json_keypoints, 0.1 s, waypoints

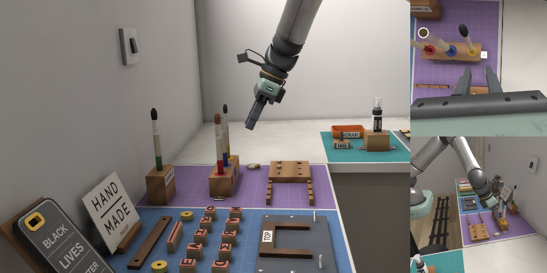R 539 -325 135, 45 2 -89, 11 -99 3, 27. Base. Camera 442 718 374, 20 -95 -25, -98 -19 -7
{"arm": {"points": [484.6, -328.1, 242.2, 536.2, -302.0, 134.5, 541.3, -348.6, 135.9]}, "base": [0.0, 0.0, 0.000]}

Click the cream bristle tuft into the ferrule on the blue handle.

{"arm": {"points": [528.5, -347.7, 213.9, 540.5, -324.4, 94.5, 544.9, -371.1, 95.0]}, "base": [0.0, -0.1, 0.000]}
